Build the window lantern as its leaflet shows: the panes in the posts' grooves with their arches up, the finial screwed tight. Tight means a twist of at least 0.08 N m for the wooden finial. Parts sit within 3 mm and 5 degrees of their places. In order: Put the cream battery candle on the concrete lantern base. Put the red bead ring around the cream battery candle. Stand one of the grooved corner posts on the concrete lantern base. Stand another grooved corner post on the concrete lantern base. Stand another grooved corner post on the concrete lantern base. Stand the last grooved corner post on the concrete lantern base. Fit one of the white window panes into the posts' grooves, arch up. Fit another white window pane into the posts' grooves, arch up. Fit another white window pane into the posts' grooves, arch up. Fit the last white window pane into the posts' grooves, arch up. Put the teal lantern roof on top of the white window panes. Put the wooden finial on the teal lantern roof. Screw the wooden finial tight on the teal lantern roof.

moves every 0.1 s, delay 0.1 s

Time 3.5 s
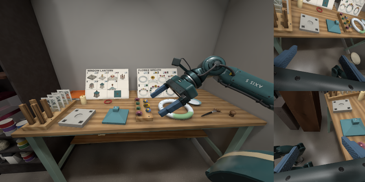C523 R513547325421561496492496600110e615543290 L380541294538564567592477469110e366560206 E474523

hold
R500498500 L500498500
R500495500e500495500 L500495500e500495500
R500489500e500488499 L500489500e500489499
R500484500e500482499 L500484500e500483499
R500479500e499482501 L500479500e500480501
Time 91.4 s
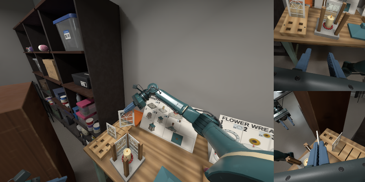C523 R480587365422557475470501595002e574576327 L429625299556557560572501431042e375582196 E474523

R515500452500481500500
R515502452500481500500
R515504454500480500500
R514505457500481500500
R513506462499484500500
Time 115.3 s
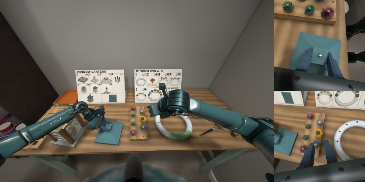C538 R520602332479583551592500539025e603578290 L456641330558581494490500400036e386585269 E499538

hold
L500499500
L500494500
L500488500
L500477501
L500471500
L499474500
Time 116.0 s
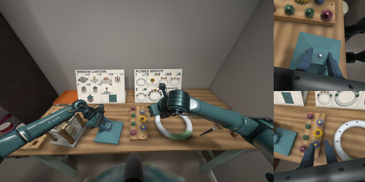C538 R520602331479584551592500539025e603578290 L456636330558581494490500400036e385583270 E499538

L500482500
L500491500
hold
L500499500
hold
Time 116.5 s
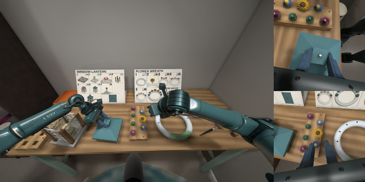C538 R520602331479584551592500539025e603578290 L456628330558581495490500400036e384580270 E499538

L500498500
L497494500
L494486500
L489473500
L485462499500501499500
L480455499
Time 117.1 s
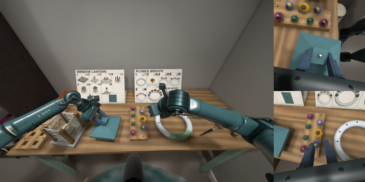C538 R520602331479584551592500539025e603578290 L453621330558581494491500400036e382578269 E499538

L476454498500501500500
L468457499
L461463499500501500500
L455473498
L451481498500501500500
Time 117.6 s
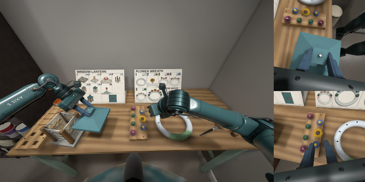C538 R520602332479583551592500539025e603579290 L436599329558581494489500401036e375568266 E499538

L447489498
L446494498
L446498497500501500500
L447501497
L450503498
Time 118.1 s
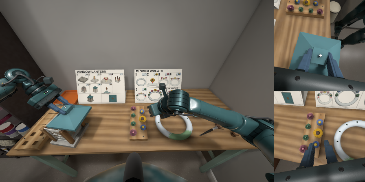C538 R520602332479583551592500539025e603578290 L409595328559581493487500401036e371562258 E499538

L456505498
L471507499
L485508500
L495507500
hold
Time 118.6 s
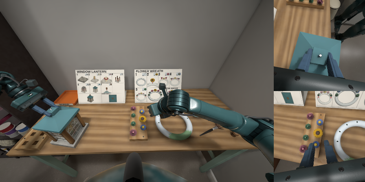C538 R521602332479584551592500539025e603578290 L393598327558581493487500401036e370561257 E499538

L500501500
hold
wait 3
L501502500
L501505500
L501507499500501500500
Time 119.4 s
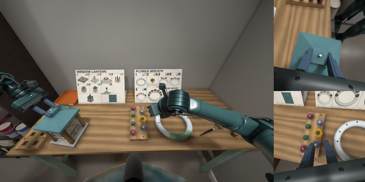C538 R520602332479584551592500539025e603578290 L392599327558581493487500401036e370561257 E499538

L500506500
L500506500
L500506500
L500504500
hold
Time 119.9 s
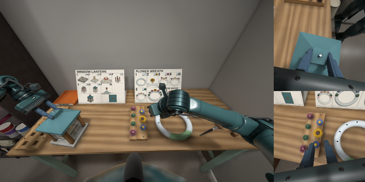C538 R520602332479584551592500539025e603578290 L393603327558581492486500401036e370562257 E499538

hold
hold
L500500499500500500522
hold
hold
L500500500
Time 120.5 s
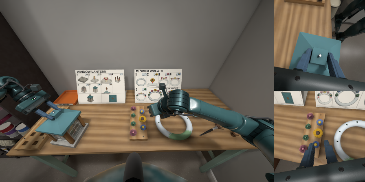C538 R520602331479583551592500539025e603578290 L393604327558581492487500401045e370562257 E499538

hold
hold
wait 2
R506502500499499500500 L497495501
R515505499498498499507 L496489500
R528509498497497499500 L505483497500498498500
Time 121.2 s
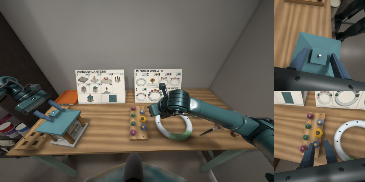C538 R521602332479584550592500539025e604578290 L392603327558581492486500401058e371562257 E499538

R539513498496495498510 L518478493499497496500
R548516498495494497500 L531475490499496494500
R552517498494494497504 L540474488499495493500
R553518497494494497500 L544474487499494492500
R553518497494494497500 L544472487500494491500
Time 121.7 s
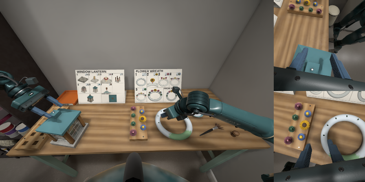C538 R542609331478588542588500547041e620572274 L403592324564577495492500400058e368559252 E499538

R553518497495494497500 L544473487500494491500
R554517498495494497506 L545476487500494491500
R554517497494494496500 L543484487500495491500
R553517497494494496500 L539491489500495492500
R552518497495493496500 L529497492500496494500
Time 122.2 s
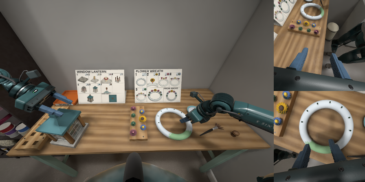C538 R570619329479593530583500556047e631560257 L426580317575566502503501400058e366553244 E499538

R553518498495493496506 L519500495500498496500
R554518498495494495500 L509501498
R554517498495494495500
R554517497495494495500
R553517497495493496508
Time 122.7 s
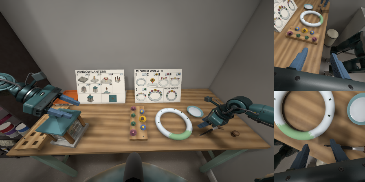C538 R598628328483597519576500565053e633555250 L435579315579562505507500400058e366552242 E499538

R553517497495493495500
R554516498495494495500
R554515498496494495500
R555513498496494495500
R555511498496494494500
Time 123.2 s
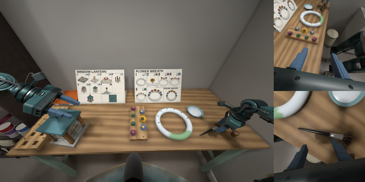C538 R623636327488599510569501573061e633557251 L435579315579562505506500400058e366552242 E499538

R555509498496494494500
R553507498496494495500e494509517
R548506498497494495500
R536503499498496496500
R523502499498498497500
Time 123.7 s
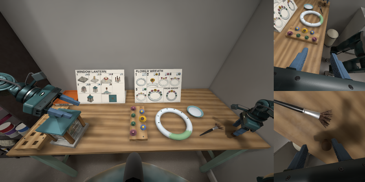C537 R654633324497600502560500580061e629554257 L435571316579562504505500400058e365543243 E499538

R511501500499499498500
hold
hold
hold
R499505501
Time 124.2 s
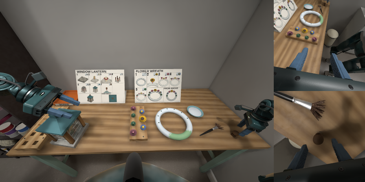C537 R660633324500600500559500581061e628555260 L435571316579562504505500400058e365543244 E499538

R498510501500500500493
R497518500
R498521499500500501491
R498520500
R500514500
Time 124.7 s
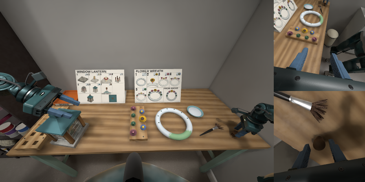C537 R659641324499600500559501581048e626558262 L435571316579562504505500400058e365543244 E499538

R500508500
hold
hold
R500500500500500500479
hold
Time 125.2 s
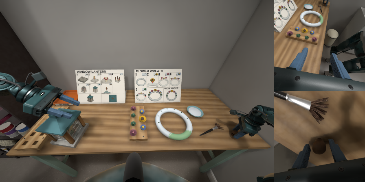C537 R659644324499600500559501581048e625560263 L435571316579562504505500400058e365543244 E499538

hold
hold
R500499501
R500494501
R500488500500500500495
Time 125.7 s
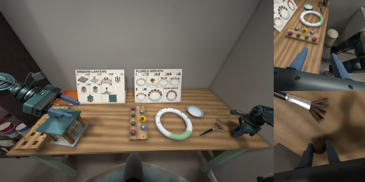C537 R659644324499600500559501581030e625560263 L435571316579562504505500400058e365543244 E499538

R500478499
R500472499
R500475500
R500483500
R500492500 L500500500
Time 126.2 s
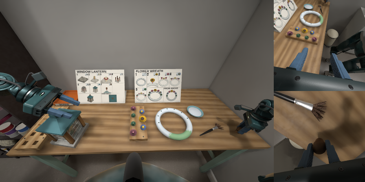C537 R659632324499600500558501581030e628555260 L435571316579562504505500400058e365543244 E499538

hold
hold
R494498501500498500500
R486494503500496500500
R475489505500492499500
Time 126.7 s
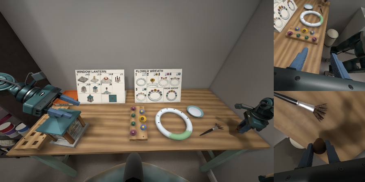C537 R657631324499600500557501582030e628554259 L435571316579562504505500400058e365543243 E499538

R464485507500489500500
R456482508500487500500
R452480509500486500500
R450479509500486500500
R450479510500486501500
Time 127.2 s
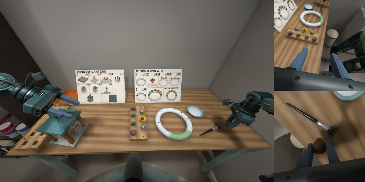C537 R639623328500600500541500591030e630550255 L435571316579562504505500400058e365543243 E499538

R451479510499486501500
R451479510499485500500
R450479509500485500500
R450480509500486500500
R451480509500486500500
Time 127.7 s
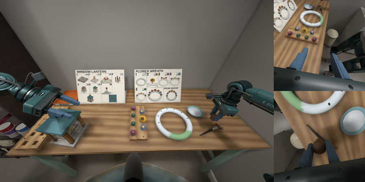C537 R611611333499600500513500599030e629551260 L435571315579562504505500400058e365543243 E499538

R451480509500485500500
R450479509500485501500
R450479510500486500500
R450480510500486500500
R451480509500486500500e480501531
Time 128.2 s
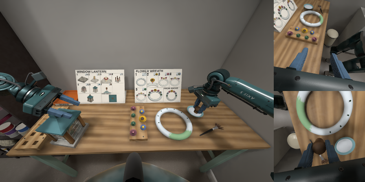C537 R585600339500600500487500599030e623554272 L435571316579562504505500400058e365543244 E499538

R451479509500485500500e477497533
R450479509500485500500e475495533
R450480509500485501500e474487533
R450480510500486501500e474479531
R451479510500486500500e472474530
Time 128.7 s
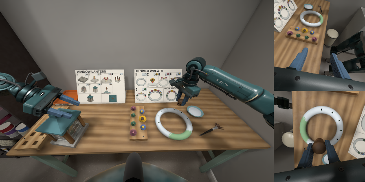C537 R559589344500600500461500592030e611552289 L435571316579562504505500400058e365543243 E499538

R451479509500486500500e469477528
R451479509500486500500e466477526
R450479509500485501500e464476524
R450479509500485501500
R451480509500486500500e458480519
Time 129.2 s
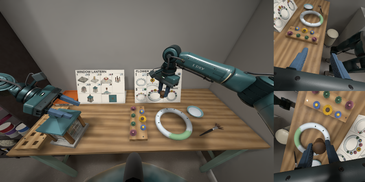C538 R532587349500600499437500578030e594548305 L435580315579562505506500400058e366552242 E499538

R450481510501486500500e456477516
R450484510501485500500
R451491509500486500500
R455498508500488500500
R467503506501492501500
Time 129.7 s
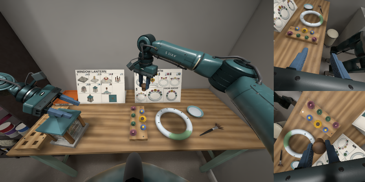C537 R507571354500600499420501560030e570530312 L435571316579562504505500400058e365543244 E499538

R480504504501495501500
R492503502
hold
hold
hold
B500501503
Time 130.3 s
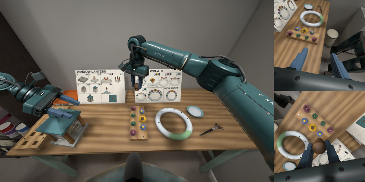C537 R500572355500600500417500555030e561530313 L435571316579562504505500400058e365543243 E499538

B501503512
B503505524
B504508537
B505510549
R499500500 B505513559
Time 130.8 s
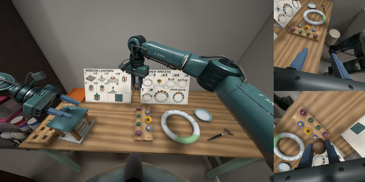C538 R499576354499600499415500553030e563534312 L435575313578562506507500400058e367548241 E499538

B506515568
B506516574
B507517578
B507517579
B507517579
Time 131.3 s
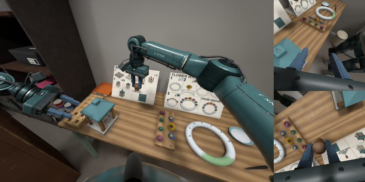C538 R499575354500600499416500554030e560533313 L435574313579562505507500400058e366546240 E499538

B506516576
B506516571
B505514564
B505512555
B504509545
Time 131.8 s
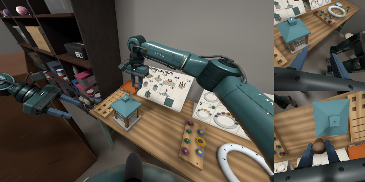C538 R496578357500600499415500552030e562535316 L433576315579561507509500400058e367549243 E499538

B503507532
B502504520
hold
hold
hold
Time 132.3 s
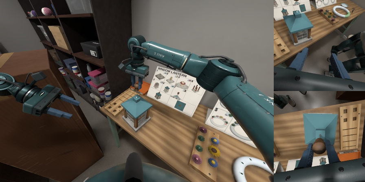C538 R500576353500600500416500555030e562534312 L436575313579561505506500400058e367547240 E499538

hold
hold
R499505501
R499512501
R498520502499500500500
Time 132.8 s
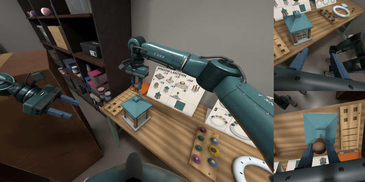C538 R500577354500600499416500555030e562534312 L436575313579562505506500400058e366547241 E499538

R497524503
R498521502499500500500
R499514501
R499507500
R500503500
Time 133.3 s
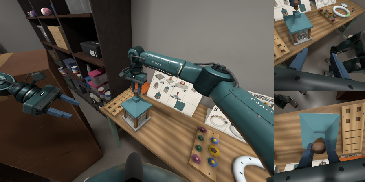C538 R499587354500600498416501555030e561539312 L436575313579562505506500400058e366547240 E499538

R500501500
hold
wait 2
R500502500
R500504500
R501506500
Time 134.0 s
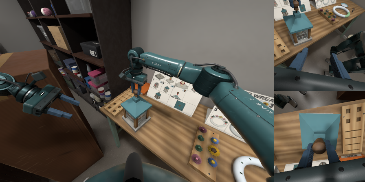C538 R499588354500600498416501555030e561540312 L436575313579562505506500400058e366547241 E499538

R501506500
R500507500
R500506500
R500504500
hold
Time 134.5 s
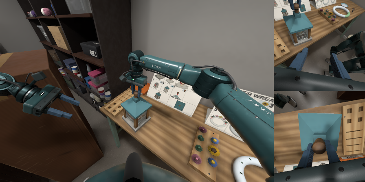C538 R499591354500600498416501555030e561541312 L436575313579562505506500400058e366547241 E499538

hold
hold
R500500500500522499500
R500500500500544499500
R500500500500555499500
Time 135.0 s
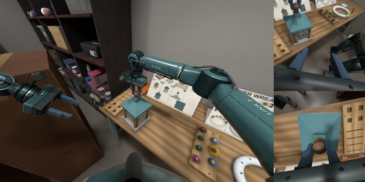C538 R499591354500600498423501563030e561541312 L436575313579562505506500400058e366547241 E499538

R500500500500555499500
R500500500499555499500
R500500500499555499500
R500500500500555499500
R500500500500555499500
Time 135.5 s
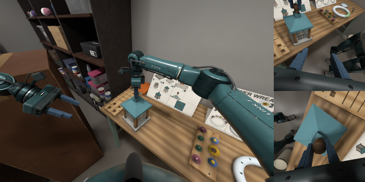C538 R499591355500600498510502599030e561542312 L436575313579562505506500400058e366547241 E499538

R500500500500555500500
R500500500500555499500
R500500501500555499500
R500500501500556499500
R500500500501556499500
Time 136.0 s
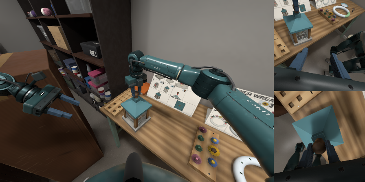C538 R499591354500600498584501554030e560542312 L436575313579562505506500400058e366547241 E499538

R500501500501555499500
R500501500500555499500
R500501500499555499500
R500501500499555498500
R500501500500555498500
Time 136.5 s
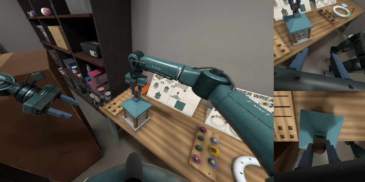C538 R499591355499600498587500450030e561543312 L436575313579562505506500400058e366547241 E499538

R500501500500555499500
R501500500500555499500
R501500500500556499500
R500501500500552500500
R500500500500533500500
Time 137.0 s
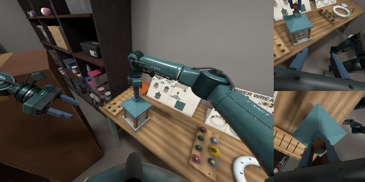C538 R499591355500600499505499400030e561543312 L436575313579562505506500400058e366547241 E499538

R500500500500513500500
hold
hold
hold
R500500500500500500514
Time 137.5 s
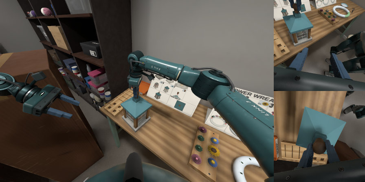C538 R499591355500600499475499403030e561543312 L436575313579562505506500400058e366547241 E499538

R500500500500500500507
hold
hold
R500500500500496500500
R500500500500477500500
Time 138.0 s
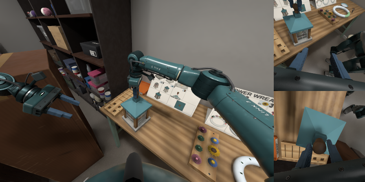C538 R499591355500600499475499403037e561543312 L436575313579562505506500400058e366547241 E499538

R500500500500457501500
R500500500500446501500
R500500500500444501500
R500500500500443500500
R500500500500443500500
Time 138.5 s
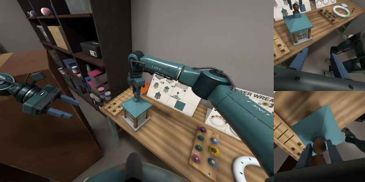C538 R499591355500600498554499416037e561543312 L436575313579562505506500400058e366547240 E499538

R500500500500443501500
R500500500500443501500
R500500500500443501500
R500500500500443500500
R500500500500443501500
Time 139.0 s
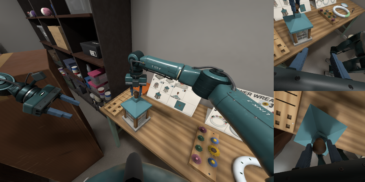C538 R499591354500600498600500503037e561542312 L436575313579562505506500400058e366547240 E499538

R500500500500443501500
R500500500500444501500
R500499500500444501500
R500499500500443501500
R500500500500443501500
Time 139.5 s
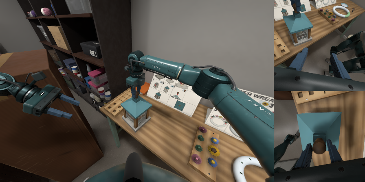C538 R499591354500600498550502587037e561541312 L436575313579562505506500400058e366547240 E499538

R500501500500443501500
R500500500500443501500
R500500500500443501500
R500500500501443500500
R500500500501443500500
